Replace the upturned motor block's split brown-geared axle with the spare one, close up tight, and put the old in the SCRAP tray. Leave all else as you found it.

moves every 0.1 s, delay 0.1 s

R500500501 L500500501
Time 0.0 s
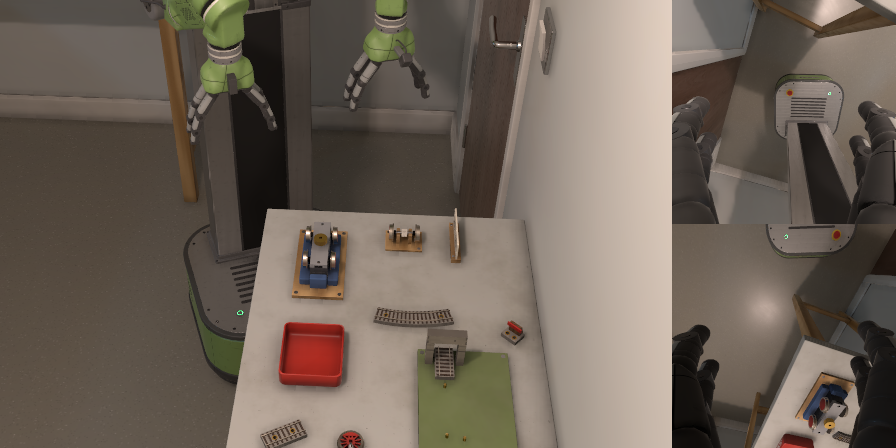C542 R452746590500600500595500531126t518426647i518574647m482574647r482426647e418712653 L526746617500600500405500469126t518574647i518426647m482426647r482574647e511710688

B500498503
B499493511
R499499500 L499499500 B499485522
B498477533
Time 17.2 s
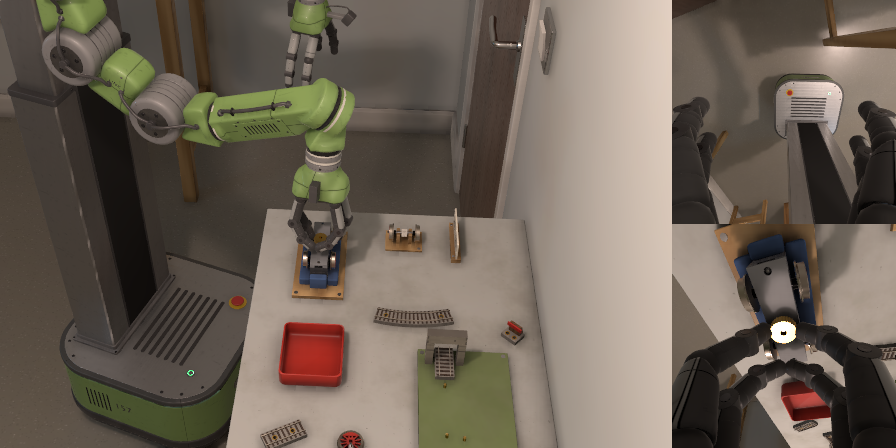C542 R494767534496598480599500483019t519483647i518517647m482508643r482495643e426724572 L489746643500600500462500407126t518574647i518426647m482426647r482574647e425710677

R505499501500444500500
R505499503500444500500
R505500504500445500500
R504500505500445500500
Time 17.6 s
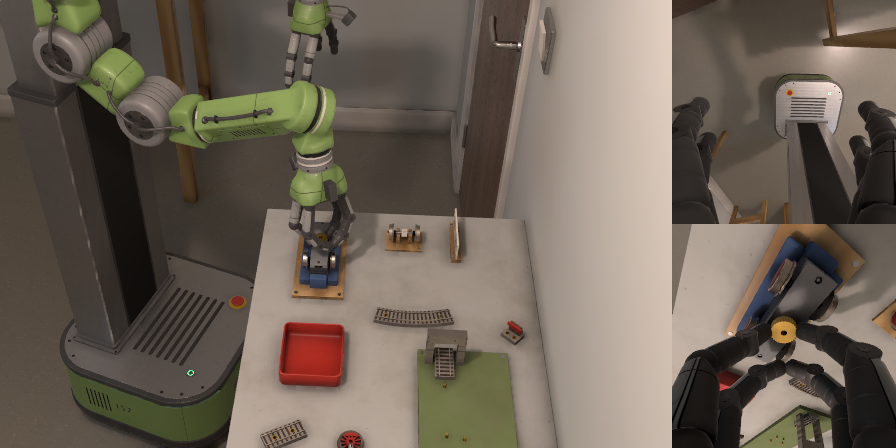C542 R497767535513598484579500561019t519483647i518518647m482508643r482495643e420726573 L489746643500600500462500407126t518574647i518426647m482426647r482574647e425710677

R503499506500444500500
R501500507500444500500
R500500507500444500500
R499499507500444500500
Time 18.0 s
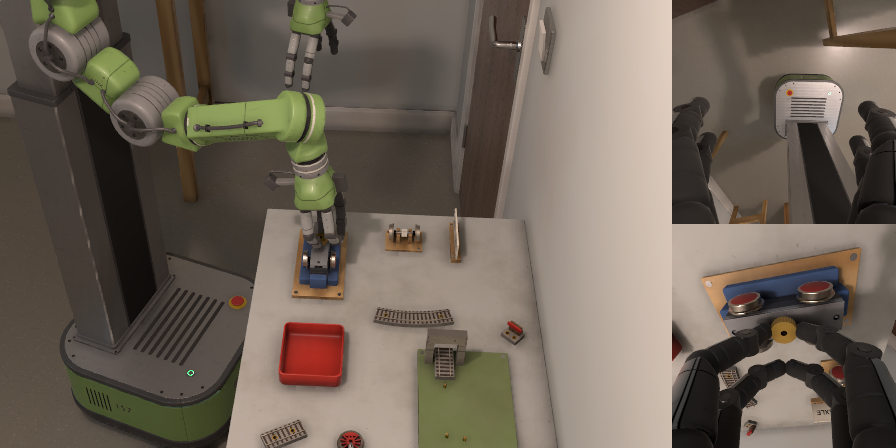C542 R498767538520598498510500599018t519483647i518518647m482508643r482495643e418725572 L489746643500600500462500407126t518574647i518426647m482426647r482574647e425710677

R498500507500443500500
R496499506500443500500
R495499505500444500500
R494500505500444500500
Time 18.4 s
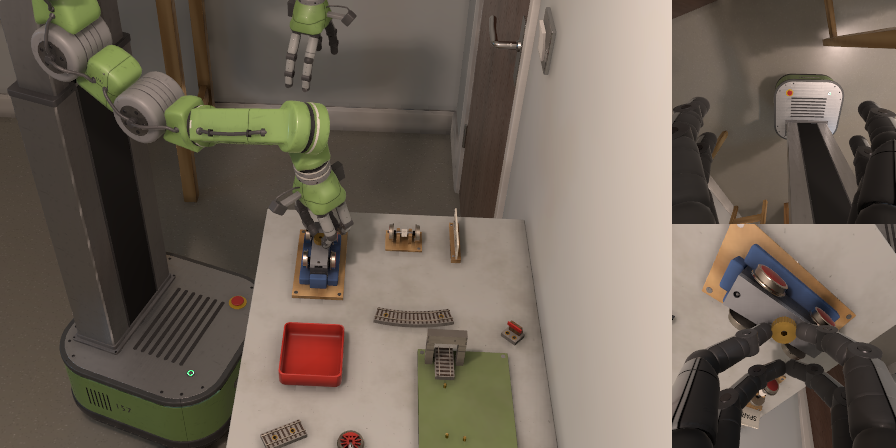C542 R497767541515598514433500575018t519483647i518518647m482508643r482495643e421721568 L489746643500600500462500407126t518574647i518426647m482426647r482574647e425710677

R493500504500444500500
R492499502500443500500
R492499501500443500500i501485494m500497499
R492500499500444500500
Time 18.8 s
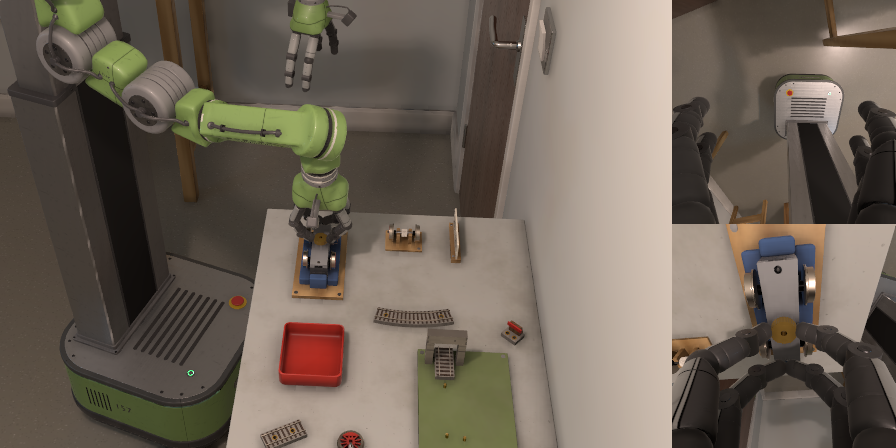C542 R494767542500598520400500502018t519483647i518517647m482508643r482495643e426714566 L489746643500600500462500407126t518574647i518426647m482426647r482574647e425710677

R493500498500444500500
R493499497500444500500
R494499495500444500500
R495500494501444500500
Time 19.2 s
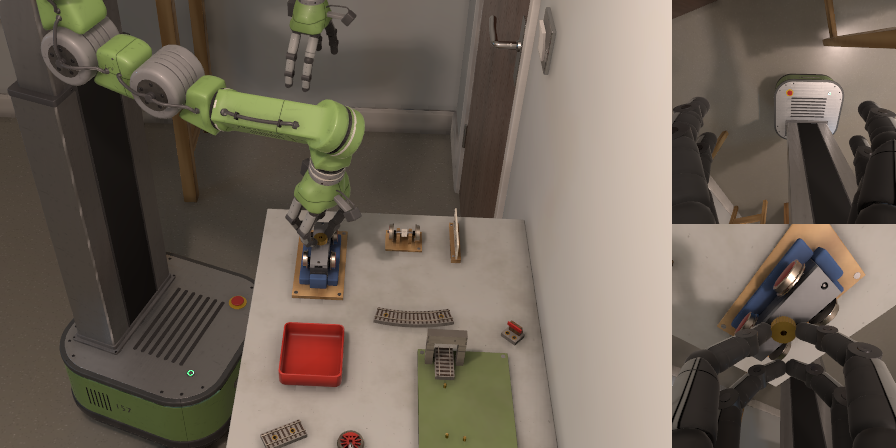C542 R491767541485598514431499428018t519483647i518517646m482508643r482495643e430706565 L489746643500600500462500407126t518574647i518426647m482426647r482574647e425710677

R497500495500449500500
R498499495500456500500
R498499496500468500500i501485495
R499500497500478500500i501485495
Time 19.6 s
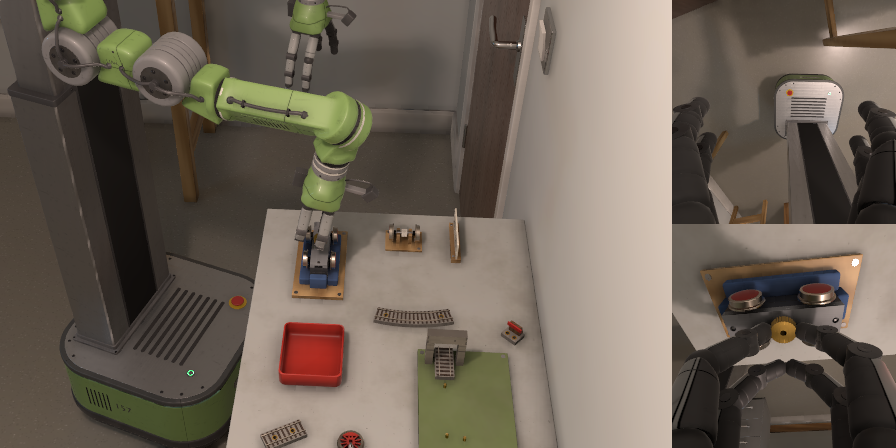C542 R490767539479598501494500400018t519483647i518517646m482508643r482495643e432701567 L489746643500600500462500407126t518574647i518426647m482426647r482574647e425710677

R499500499500489500500i501486495
Rt499509497i501488496m500499500r500501500
R499500500t499508497i501489496m500500501r500499500
Rt499506498i502491497m500502501r500498501
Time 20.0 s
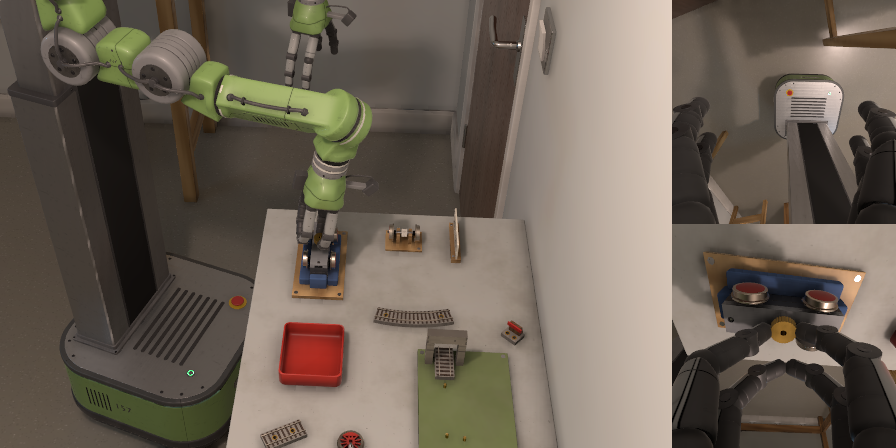C542 R490767538480598498508500400019t518483647i518517647m482508643r482494643e431700568 L489746643500600500462500407126t518574647i518426647m482426647r482574647e425710677

R499500500500501500500t500505498i501493497m500501500r500499500
R499499501500507500500t500502500i500498500m500500499r500501500
R499499502500515500500t501500500i500501500r500501500
R500499503500527500500t500499500i500501500m500501500r500499500
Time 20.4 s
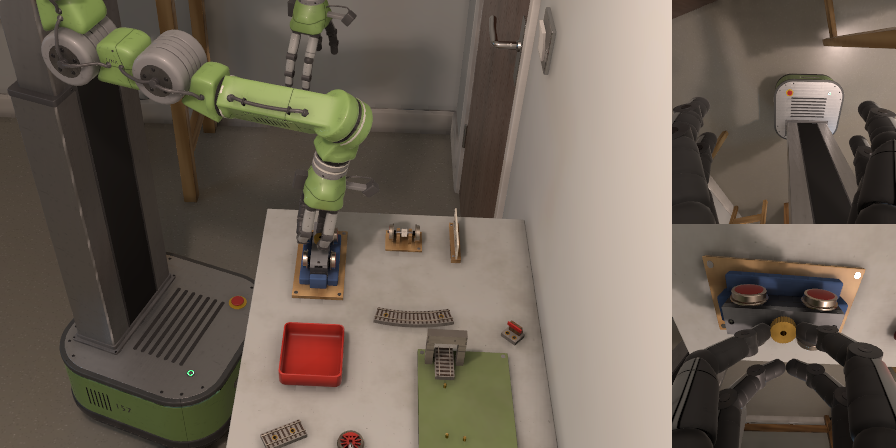C542 R490767538479598500501500400021t518482647i518518647m482509643r482493644e432700568 L489746643500600500462500407126t518574647i518426647m482426647r482574647e425710677

R500498505500538500500t500499500i500502500m500502501r500498500
R501499506500547500500t500498500i500502500m500503501r500497500
R502499506500553500500t500495500i500505500m500508501r500492501
R503499505499556500500i500503500m500510502r500488502
